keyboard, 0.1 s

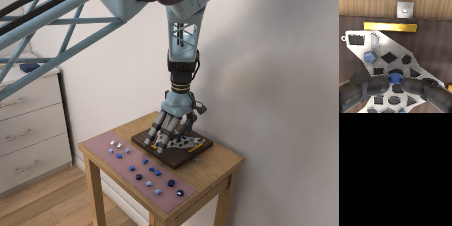R 48 527 801, 1 100 0, -72 1 -70, 14, tips 0 -20 158, 30 115 164, 0 17 160, -30 118 163. Camera 1449, 2 48 88, 100 -3 0

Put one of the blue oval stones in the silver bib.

> f3 x3
